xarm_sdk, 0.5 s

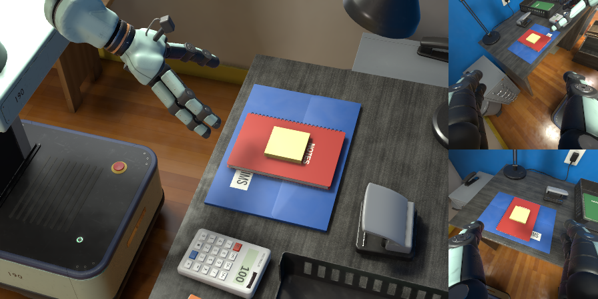R 593 -149 184, 75 19 -64, 29 -96 5, 152, tips 0 -91 177, 15 91 178, -15 91 178. L 461 233 283, 60 -46 -66, -70 -70 -14, 152, tips 0 92 177, 15 -91 178, -15 -91 178. Camera 947 -1018 1073, -24 62 -75, 95 31 -4
right.set_servo_cartesian([592.8, -148.8, 184.4, 175.4, -50.2, 20.3])
right.set_gripper_position(850)
right.move_thumb(0.0, -90.5, 177.0)
right.move_index(15.2, 90.8, 178.0)
right.move_middle(-15.2, 90.9, 178.2)
left.set_servo_cartesian([461.5, 232.8, 283.1, -167.9, -47.5, -53.7])
left.set_gripper_position(850)
left.move_thumb(0.0, 92.1, 176.6)
left.move_index(15.2, -90.6, 178.0)
left.move_middle(-15.2, -90.6, 178.0)

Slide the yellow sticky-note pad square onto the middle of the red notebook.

right.set_servo_cartesian([589.2, -150.3, 185.6, 175.4, -50.1, 20.7])
right.set_gripper_position(848)
right.move_thumb(0.0, -92.0, 176.9)
right.move_index(15.2, 91.0, 178.2)
right.move_middle(-15.2, 90.8, 178.4)
left.set_servo_cartesian([461.6, 233.1, 282.9, -167.9, -47.5, -53.7])
